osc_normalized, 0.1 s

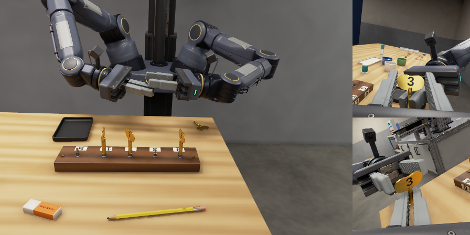R 630 12 116, 24 97 -11, 92 -26 -30, 5. L 635 18 149, 25 -96 12, -96 -24 11, 39. Camera 1334 72 356, -91 2 -41, 0 100 7

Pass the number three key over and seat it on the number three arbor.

[0.000, 0.000, 0.000, 0.000, 0.000, 0.000, 1.00, 0.000, 0.000, 0.000, 0.000, 0.000, 0.000, 0.08]
